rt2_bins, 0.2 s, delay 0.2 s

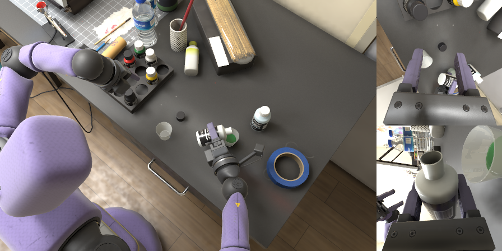R 480 -116 66, 56 80 -21, 9 -31 -95, 43. L 407 116 166, 42 -5 -91, 88 -23 42, 42. Camera 160 -294 920, 31 26 -91, 65 -76 0

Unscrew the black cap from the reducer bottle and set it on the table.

0 128 128 128 128 128 128 116 128 128 128 128 128 128 97
